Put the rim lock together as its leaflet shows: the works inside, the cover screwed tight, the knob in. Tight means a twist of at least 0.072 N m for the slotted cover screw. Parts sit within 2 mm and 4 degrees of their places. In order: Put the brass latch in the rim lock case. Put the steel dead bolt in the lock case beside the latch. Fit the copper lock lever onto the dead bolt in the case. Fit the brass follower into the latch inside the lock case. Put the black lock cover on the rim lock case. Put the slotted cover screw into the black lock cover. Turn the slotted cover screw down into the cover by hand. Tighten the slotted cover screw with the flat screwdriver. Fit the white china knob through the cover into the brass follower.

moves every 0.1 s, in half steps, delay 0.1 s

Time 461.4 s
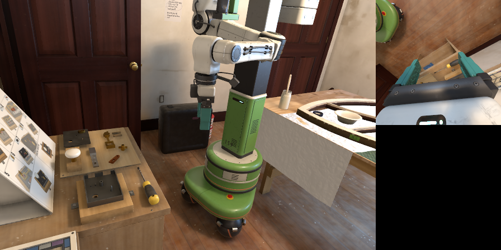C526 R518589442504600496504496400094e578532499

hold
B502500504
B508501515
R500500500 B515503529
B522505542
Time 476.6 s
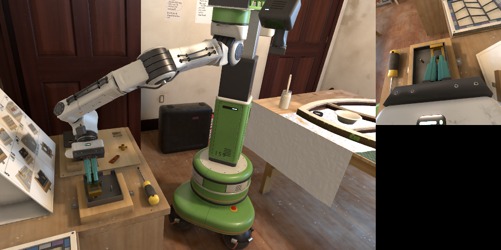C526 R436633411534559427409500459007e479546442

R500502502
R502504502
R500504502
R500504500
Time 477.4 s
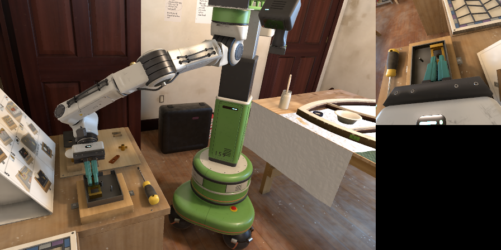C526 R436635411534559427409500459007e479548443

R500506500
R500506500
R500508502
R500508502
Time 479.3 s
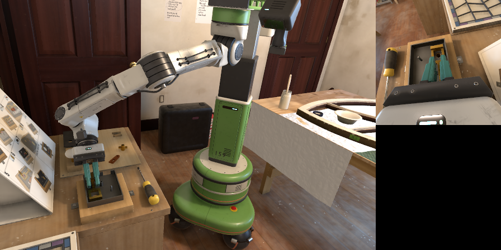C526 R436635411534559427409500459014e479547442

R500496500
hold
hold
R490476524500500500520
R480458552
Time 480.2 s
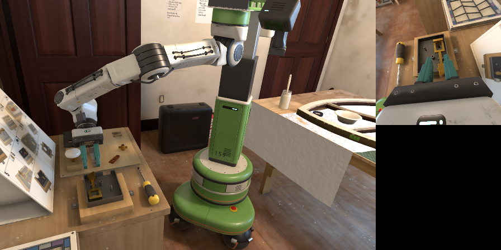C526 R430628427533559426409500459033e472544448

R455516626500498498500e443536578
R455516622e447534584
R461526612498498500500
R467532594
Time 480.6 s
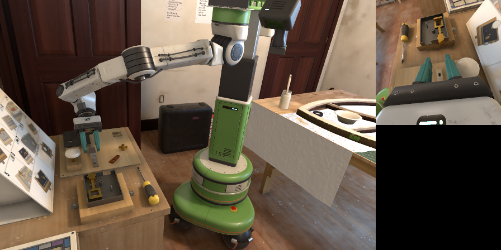C526 R421631453535558426409501458034e461550464

R478540564
R486542536
R494528514
hold
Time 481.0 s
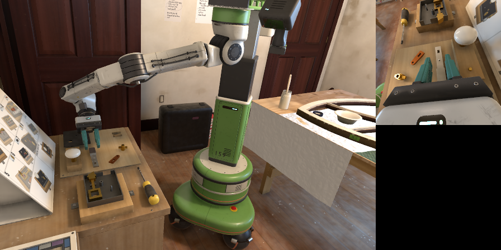C526 R416639469535557426410500457034e455560479

hold
hold
R500510500
R502522500
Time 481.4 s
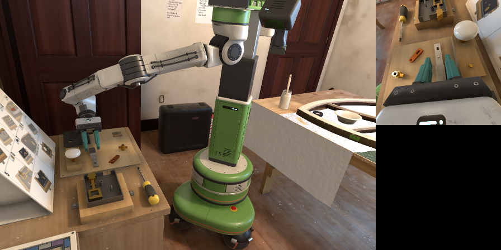C526 R415640469535558426410500457034e455560479

R502522500
R500514500500498500500
R500508500
hold
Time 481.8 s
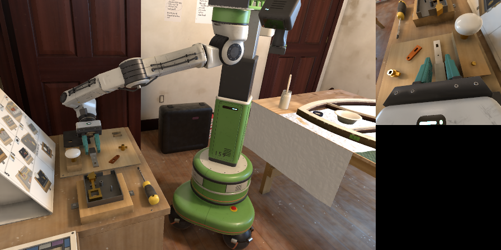C526 R416644469536557426410500456034e455563481

R500500500
hold
hold
R500498500500500500466
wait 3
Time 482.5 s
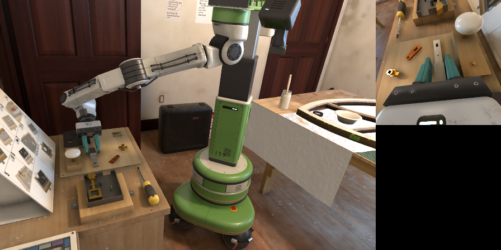C526 R416644469536557426410500456032e455563481

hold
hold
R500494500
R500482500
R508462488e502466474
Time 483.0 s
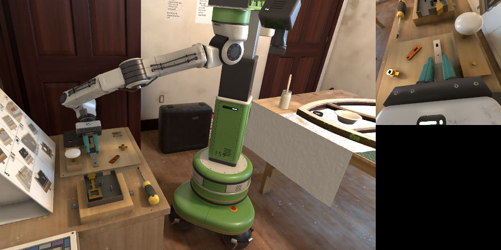C526 R416644469536558426410500457023e455563481

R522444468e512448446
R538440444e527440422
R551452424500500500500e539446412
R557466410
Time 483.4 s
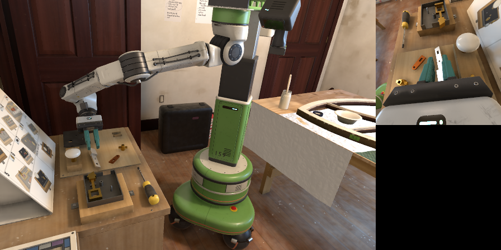C526 R421633460535558426410500457012e460551466

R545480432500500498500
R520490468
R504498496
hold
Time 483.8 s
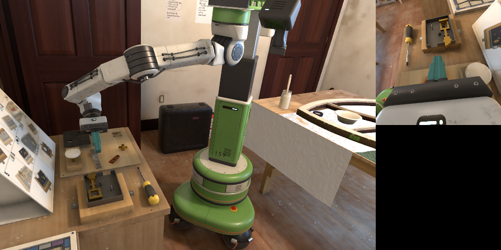C526 R428629449535558426410500457000e465547457

R500500502
R490500514500500500540
R472500542500500500540
R457502568500500500540
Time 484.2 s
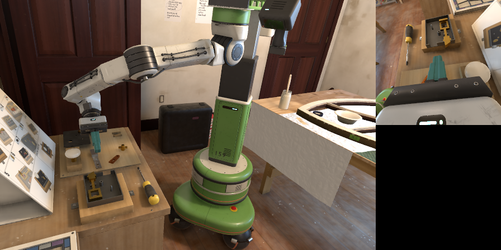C526 R427629451535558426410500457000e464548458

R449506582500500500540
R453514576500500500540
R466526554500500500533
R482528528
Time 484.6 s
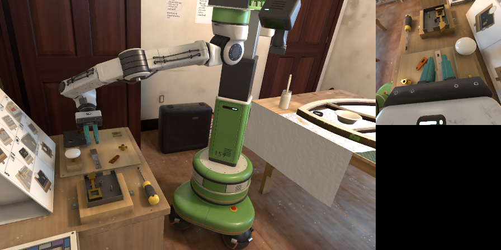C526 R416632467536557426410501457029e456555475

R492516512
R498504504
hold
hold
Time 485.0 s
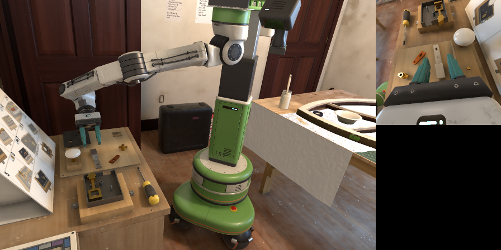C526 R416635469535558426410500457044e455557477

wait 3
R498498502
hold
hold
R500500500
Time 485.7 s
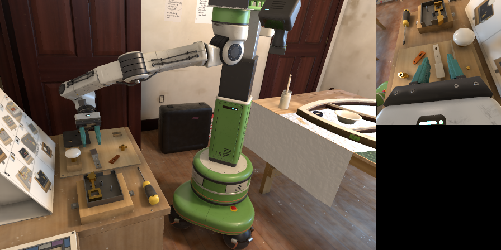C526 R415634469535558426410500457044e455557477

hold
R502502500500500500490
R508516494498498500500e500504504
R516532486498494500500
R514538486500494500500
R508534490500494500500
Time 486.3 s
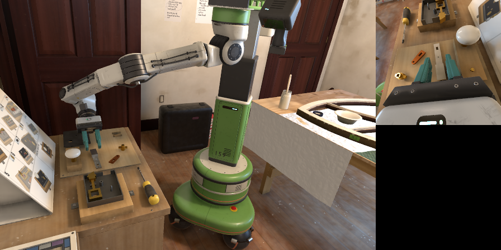C526 R417639467537557427411500455034e455558478

R504526498
R502518500
hold
R500502500
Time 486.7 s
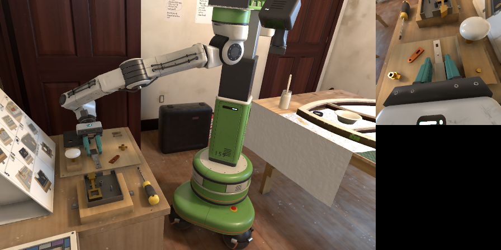C526 R418644466539557428412500453034e456563479

hold
hold
R500500500500500500466
hold
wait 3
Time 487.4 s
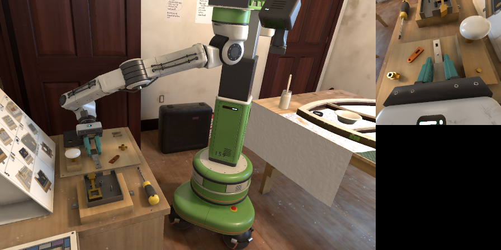C526 R418644466539557428412500453024e456563479

hold
R500494500
R500482500
R508464488
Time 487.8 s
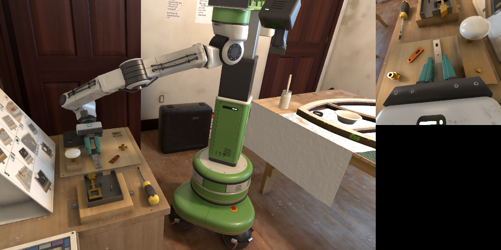C526 R418643466539557427412500453023e456562478

R526444462
R541436434500502500500e533438412
R555444412500504500500e545438404
R565460399500504500500e555446406
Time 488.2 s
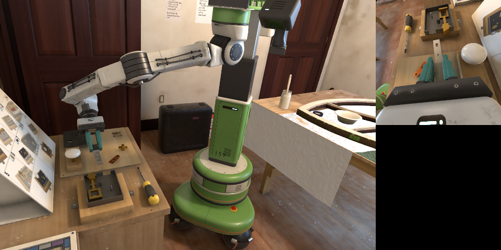C526 R425632454537557427411500455023e462551462

R567470391500504500500e563450412
R565478395e563456424
R559486406500502498500
R547502426498502498500
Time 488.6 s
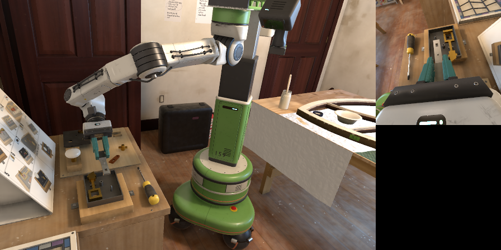C526 R439627432535558426410500457023e475542445

R532518450498502500500
R518524474
R508514490
hold
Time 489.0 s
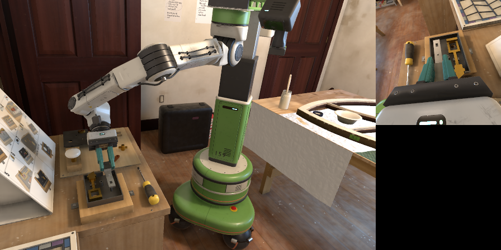C526 R443631425535557425409500458023e479543442

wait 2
R498500500
R498502500
R500504500
R500506500
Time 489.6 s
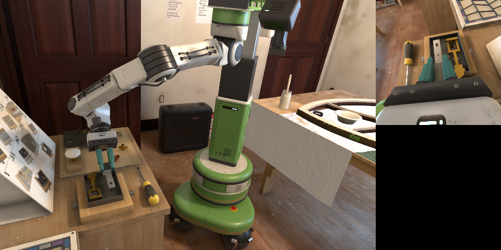C526 R443631425535557426409500458023e479544442

R500506500
R500506500
R500506500
R500506500
